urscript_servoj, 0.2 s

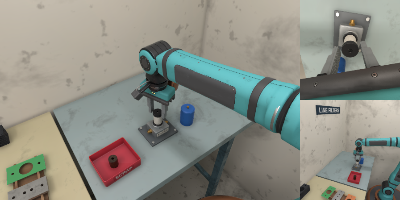R joints 4 -18 117 0 81 74, 467 -26 108, 0 0 -100, 98 21 0, 43. Camera 65 360 674, 56 -49 -67, -68 -73 -3
servoj([0.0640, -0.3167, 2.0377, -0.0012, 1.4203, 1.2923])
rq_move(154)

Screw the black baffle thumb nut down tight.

servoj([0.0646, -0.3172, 2.0389, -0.0012, 1.4194, 0.6373])
